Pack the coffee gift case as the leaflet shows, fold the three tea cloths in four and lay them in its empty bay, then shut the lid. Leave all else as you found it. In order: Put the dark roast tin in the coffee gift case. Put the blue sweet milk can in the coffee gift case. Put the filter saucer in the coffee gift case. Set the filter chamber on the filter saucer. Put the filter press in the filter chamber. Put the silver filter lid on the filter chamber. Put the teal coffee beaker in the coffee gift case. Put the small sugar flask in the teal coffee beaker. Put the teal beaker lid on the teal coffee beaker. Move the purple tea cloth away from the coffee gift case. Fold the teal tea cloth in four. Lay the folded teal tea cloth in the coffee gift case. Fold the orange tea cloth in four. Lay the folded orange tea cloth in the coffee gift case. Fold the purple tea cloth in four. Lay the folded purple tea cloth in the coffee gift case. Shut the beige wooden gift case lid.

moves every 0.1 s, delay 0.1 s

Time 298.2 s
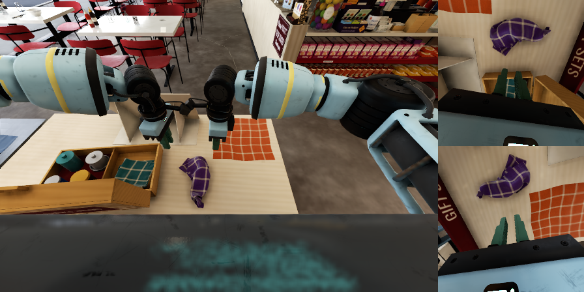C551 R500605336493600500500500600017e578547312 L460605336504600499482500402017e396528298 E500552

B500492500
B500493500
B500493500
B500494500
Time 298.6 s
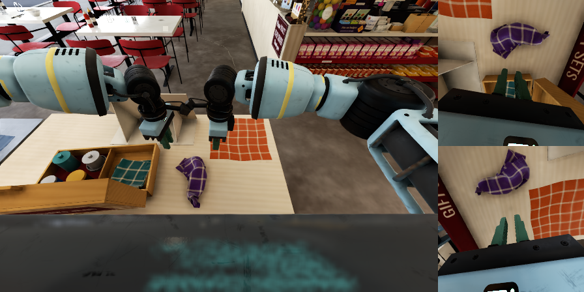C551 R500605336493600500500500600017e578547312 L460605336504600499482500402017e396528298 E500552

B500495500
B500496500
B500497500
B500498500
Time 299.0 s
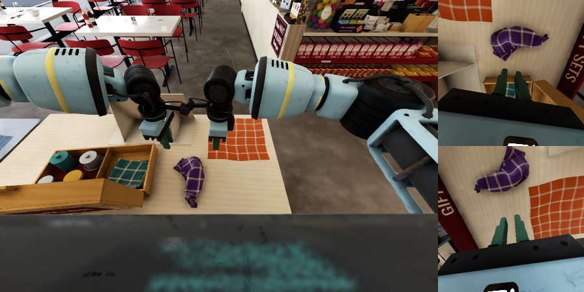C551 R500605336493600500500500600017e578547312 L460605336504600499482500402017e395528298 E500552

B500498500
hold
hold
hold
